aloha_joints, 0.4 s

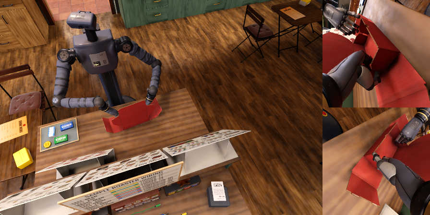R joints 56 26 -72 102 59 -76 -34, 481 -37 75, 27 -29 -92, -10 94 -33, 0, tips 64 95 79, 22 79 104, 5 86 112, -14 78 106, -32 69 91. L joints 8 45 -20 105 70 -59 -75, 484 243 21, 41 5 -91, -8 100 2, 0, tips 17 -33 108, 20 -47 106, 6 -47 65, -10 -44 55, -22 -41 51. Torso joints 728. Base. Camera 1353 106 1382, -54 17 -82, 31 95 -1
[0.146, 0.792, -0.354, 1.828, 1.215, -1.028, -1.315, 0.00, 0.017, -0.033, 0.108, 0.020, -0.047, 0.106, 0.006, -0.047, 0.065, -0.010, -0.044, 0.055, -0.022, -0.041, 0.051, 0.974, 0.460, -1.253, 1.773, 1.031, -1.322, -0.593, 0.00, 0.064, 0.095, 0.079, 0.022, 0.079, 0.104, 0.005, 0.086, 0.112, -0.014, 0.078, 0.106, -0.032, 0.069, 0.091, 0.728, 0.000, 0.000, 0.000]

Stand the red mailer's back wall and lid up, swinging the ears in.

[0.145, 0.784, -0.353, 1.791, 1.250, -1.027, -1.340, 0.00, 0.019, -0.049, 0.097, 0.023, -0.036, 0.097, 0.006, -0.046, 0.065, -0.010, -0.043, 0.056, -0.022, -0.041, 0.051, 0.975, 0.405, -1.244, 1.630, 1.098, -1.351, -0.589, 0.00, 0.064, 0.095, 0.079, 0.023, 0.081, 0.105, 0.005, 0.084, 0.111, -0.014, 0.079, 0.105, -0.032, 0.069, 0.091, 0.727, 0.000, 0.000, 0.000]
